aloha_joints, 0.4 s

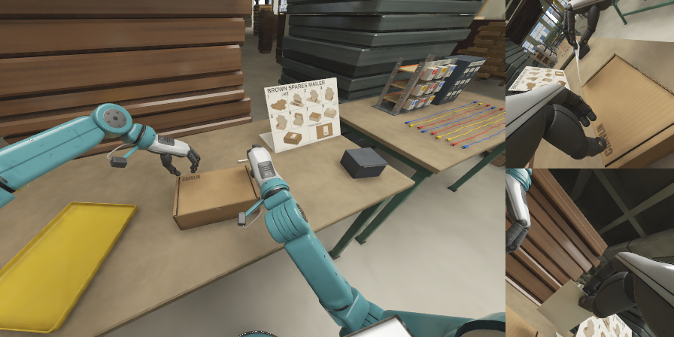R joints 13 5 -28 131 -40 -47 32, 537 -119 1013, 85 -3 -53, 53 2 85, 0, tips 15 41 123, 20 51 125, 5 51 125. L joints 94 28 -83 68 110 -62 -52, 602 86 957, 9 -3 -100, -11 99 -4, 30, tips 15 -24 124, 21 -69 125, 4 -70 125. Torso joints 266. Base. Head -15 42. Camera 165 -21 1327, 71 -19 -67, -26 -97 0
[1.634, 0.483, -1.449, 1.190, 1.920, -1.074, -0.902, 0.32, 0.015, -0.024, 0.124, 0.021, -0.069, 0.125, 0.004, -0.070, 0.125, 0.232, 0.080, -0.487, 2.279, -0.702, -0.829, 0.558, 0.00, 0.015, 0.041, 0.123, 0.020, 0.051, 0.125, 0.005, 0.051, 0.125, 0.266, 0.000, 0.000, 0.000, -0.261, 0.741]

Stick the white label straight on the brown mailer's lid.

[1.634, 0.483, -1.449, 1.191, 1.920, -1.073, -0.902, 0.32, 0.015, -0.024, 0.124, 0.021, -0.070, 0.125, 0.004, -0.070, 0.125, 0.396, 0.063, -0.784, 2.106, -0.939, -0.997, 0.806, 0.00, 0.016, 0.052, 0.119, 0.020, 0.043, 0.121, 0.005, 0.047, 0.122, 0.266, 0.000, 0.000, 0.000, -0.261, 0.741]
